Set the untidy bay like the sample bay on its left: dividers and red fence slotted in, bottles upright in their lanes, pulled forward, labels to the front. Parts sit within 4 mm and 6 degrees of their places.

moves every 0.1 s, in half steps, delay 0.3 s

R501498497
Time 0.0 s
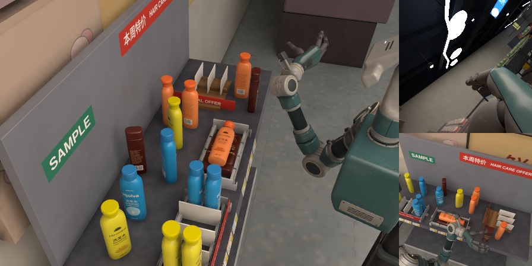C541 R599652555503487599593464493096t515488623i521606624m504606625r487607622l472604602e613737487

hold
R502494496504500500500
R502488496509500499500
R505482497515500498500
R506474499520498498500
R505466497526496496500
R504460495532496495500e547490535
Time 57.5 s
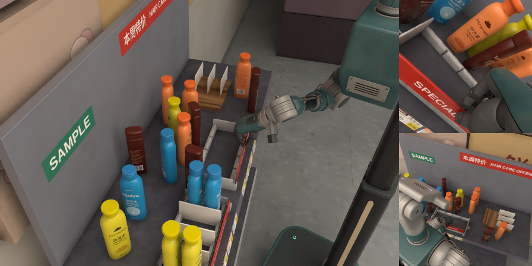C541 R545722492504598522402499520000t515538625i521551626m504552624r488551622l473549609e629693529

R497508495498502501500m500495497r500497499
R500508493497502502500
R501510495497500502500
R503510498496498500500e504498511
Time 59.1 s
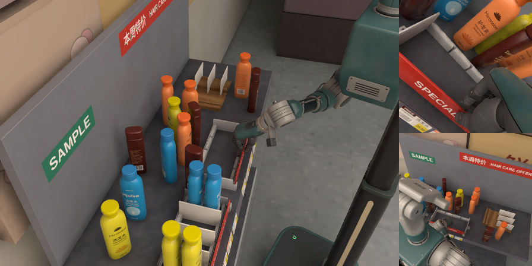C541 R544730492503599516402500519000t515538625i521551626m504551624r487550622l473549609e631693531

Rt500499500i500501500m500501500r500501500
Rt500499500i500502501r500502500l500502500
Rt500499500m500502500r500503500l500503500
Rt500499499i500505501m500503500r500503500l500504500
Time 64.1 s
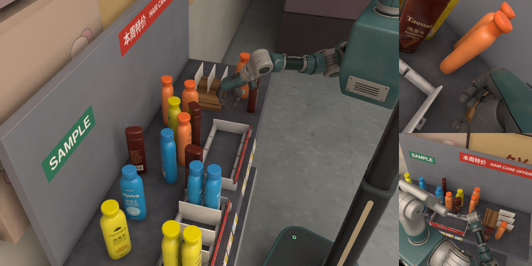C541 R533714549502600509402500518025t515527625i521567626m504567625r487567622l473570609e634677565

R479482608
R480484607497500502500
R480484607497500502500
R480482607496500500500
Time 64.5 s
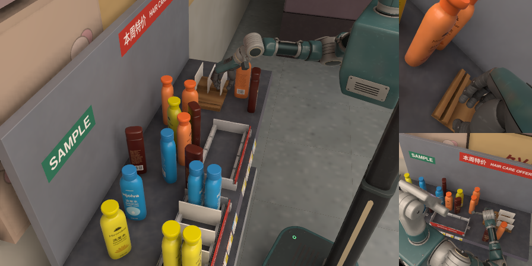C541 R528710572501600505401500517025t515527625i521567626m504567625r487567622l473570609e632670573

R478482607
R479484601498498501500
R480490591497498502500
R488508570
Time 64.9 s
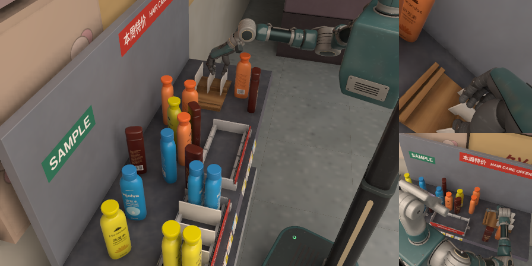C541 R523707596500600502402500517025t515527625i521567626m504567625r487567622l473570609e626663578

R493530544
R497546518500500500500
R499544503
R501530495
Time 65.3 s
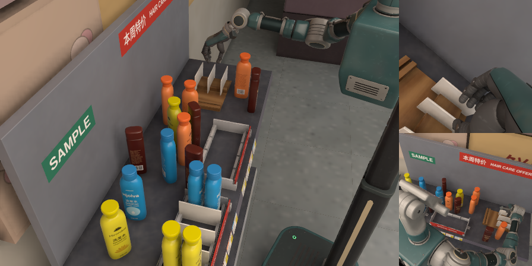C541 R519707614499600500401499517025t515527625i521567626m504567625r487567622l473570609e618658579

R502510496
hold
hold
hold
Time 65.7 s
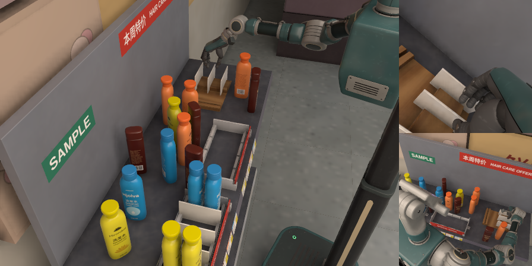C541 R519715616499600500401499517025t515527625i521567626m504567625r487567622l473570609e616659577

hold
hold
R500496496
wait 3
R503518498
R503538498501500502500
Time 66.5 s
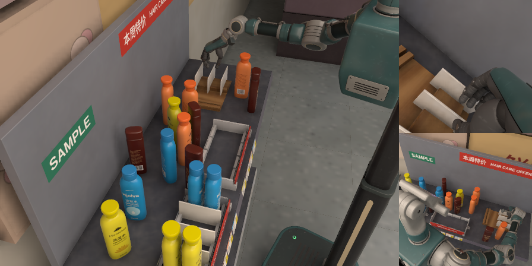C541 R519714616499600500401499517025t515527625i521567626m504567625r487567622l473570609e616659577

R503546498
R502536499503500501500t500505500i500496500m500497500r500497500l500497500
R501522497t500507500i500494500m500495500r500494500l500495500
R501510495i500494500l500495500
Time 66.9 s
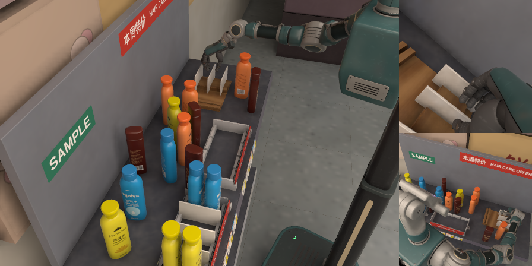C541 R519720616499600500401498517025t515527625i521567626m504567625r487567622l473570609e615661575

R502502496t500501500i500498500m500498500l500495500
Rt500505499i500497499m500499500
Rt500501500i500499500m500498500
hold
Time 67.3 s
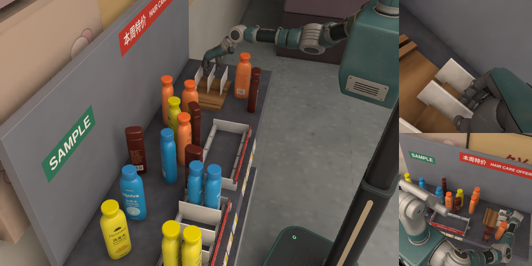C541 R519724616499600501401498517014t515533625i521561626m504563625r487562622l473564609e614662574

Rt500501500i500498500m500498500r500497500l500497500
Rt500505500i500494500m500495500r500494500l500494500
hold
Rt500505500i500495500m500495500r500494500l500494500
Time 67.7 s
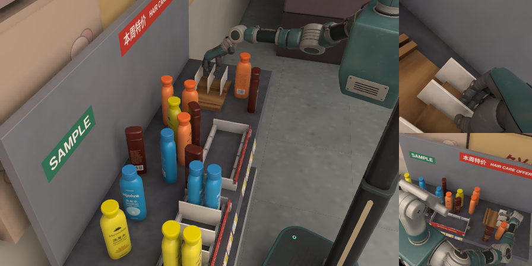C541 R519724616499600501401498517011t515534625i521560626m504561625r487561622l472562609e614662574

Ri500495500m500495500r500494500l500495500
Rt500500499i500499500m500495500
Rt500503499i500497499m501500500r501496500l500497500
Rt501511497i500494498m500500499r501497500l500497500
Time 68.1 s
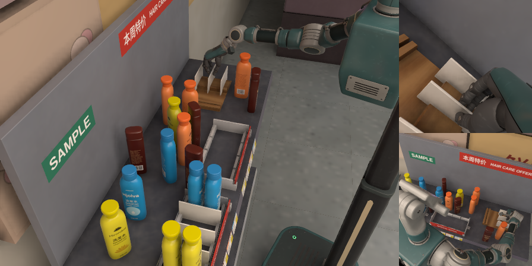C541 R519724616498600501401498517002t515538625i521555626m504555625r487553622l472555610e614662574

Rt501517495i500492497m500499499
Rt502520493i499490496m500497498r500496498
R502496496i499489495r501495497
R501480497i499488495m500496498
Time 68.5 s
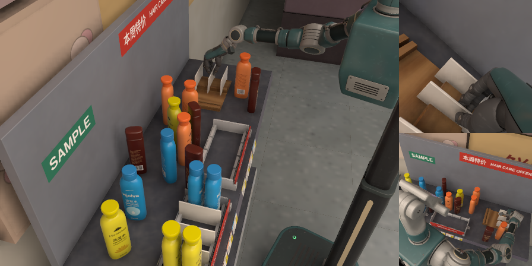C541 R519724616498600501401498517000t515539625i521554626m504554625r488551623l472551610e614662574

R501458497r501496498
R501436495501504502500r500497498
R502422487500510500500
R502408476500522500500
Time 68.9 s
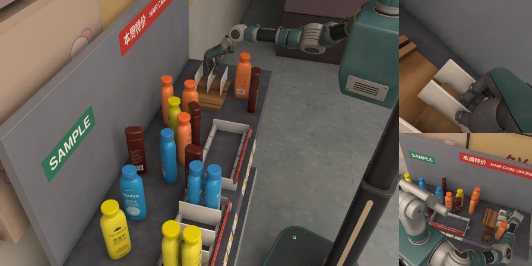C541 R519720616499600501401498517000t516540625i522554626m504553624r488550622l472550610e615661575

R501400462502534499500e521486520
R501398455502540499500
R500398453501540497500
R501400455501540497500
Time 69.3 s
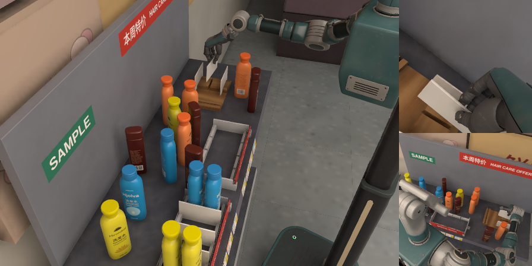C541 R519703612499600502405498530000t516540625i522554626m504553624r487550621l472550610e621659579

R500408458501538497500
R500426465500530500500
R501448474499520498500
R501470486499510498500
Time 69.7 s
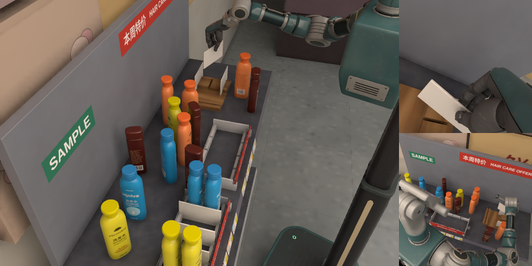C541 R520683603501600503417499556000t516540625i522554626m504553624r487550621l472550610e619656580

hold
hold
hold
Rt500519493r501498499
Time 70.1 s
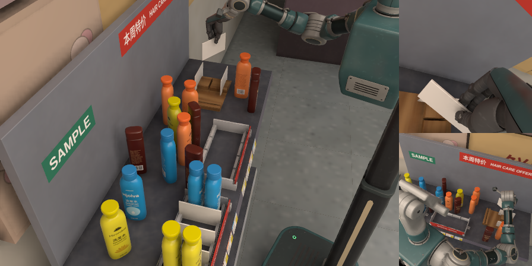C541 R520676600502600502423500563000t516540625i522554626m504553624r487550621l472550610e616655580

hold
B496505500
B489514500
B481525500
R502494487503500501500 B474535500
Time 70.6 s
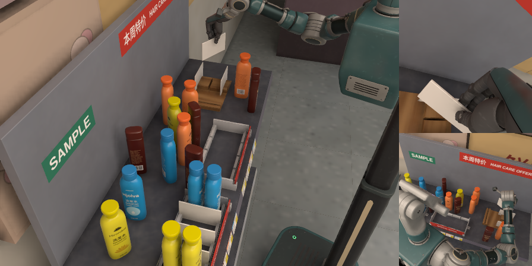C541 R520676600502600502422500563000t516540625i522554626m504553624r488551622l472550610e616655580

B468543501
R501498495 B464549501
B461553500
B460554500
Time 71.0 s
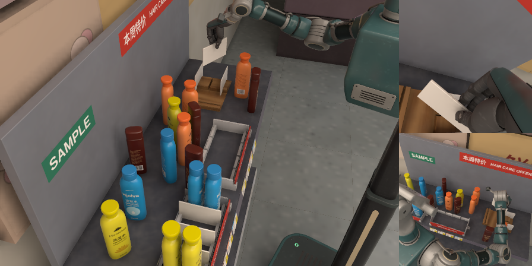C541 R521676583502600503422500563000t516540625i522554626m504553625r488551622l472550610e617655563

B460553500
B463550501
B466545500
B471538500
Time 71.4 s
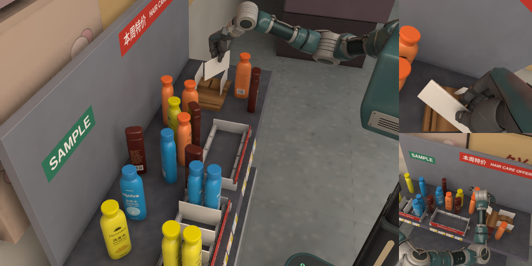C541 R522676555502600503422499563000t516540625i522554626m504553625r488551622l472550610e618655536

R500500500 B478530500
B485520500
B493510500
hold
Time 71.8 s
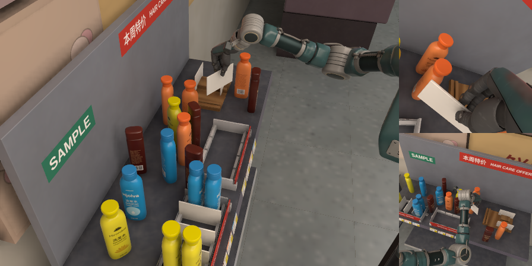C541 R524676534502600503422499563000t516540625i522554626m504553625r488551622l472550610e620655515

hold
hold
hold
hold
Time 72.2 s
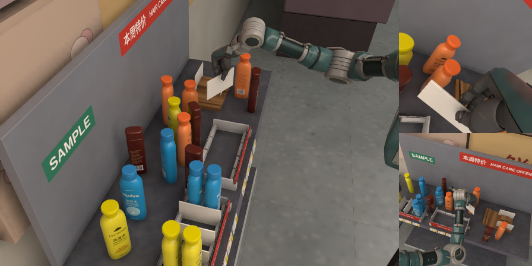C541 R523676532502600503422500563000t516540625i522554626m504553625r488551622l472550610e620655512

hold
hold
hold
Ri498487495m501497499r500498499
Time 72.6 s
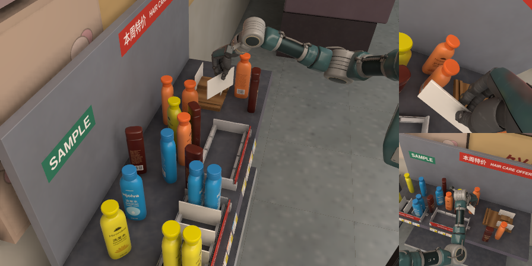C541 R524676531502600503422499563000t516540625i522554626m504553625r488551622l472550610e620655512

hold
R501498490500504500500
R502498468500514500500
R503498442502528499500
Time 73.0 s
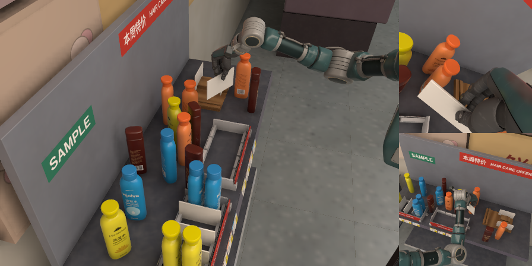C541 R524676531502600503422500563000t515540625i521555626m504553625r487551622l472550610e620655512

R504498414503542498500
R504502402502552496500
R506514408501554497500
R504534425501554497500
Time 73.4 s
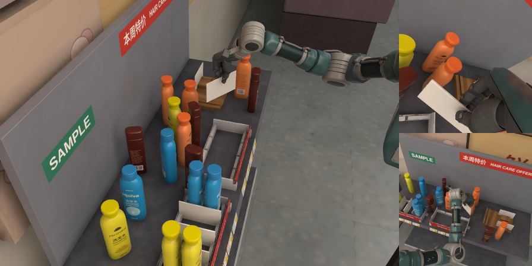C541 R524676521503600503435500576000t515540625i521555626m504553625r487551622l472550610e616658508

R504564444502554496500
R504588456502556496500
R504602463502558496500e470532438
R505602465502556496500e470526438
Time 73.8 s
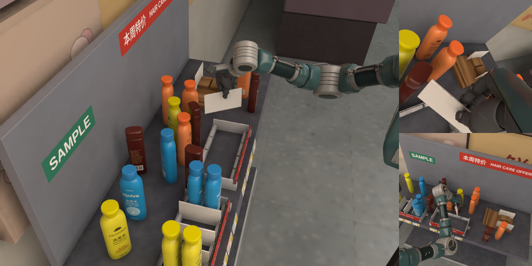C541 R525683506505600502469500595000t515540625i521555626m504553625r487551622l472550610e606664496

R503600470503548498500e477522442
R503592477502534499500
R502572487500518500500
R503548493500506500500
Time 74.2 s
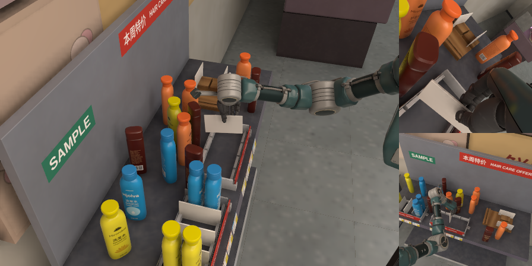C541 R526705499508600500508499600000t515540625i521555626m504553625r487551622l472550610e601670484

R501522497
hold
hold
R504508495496496500500
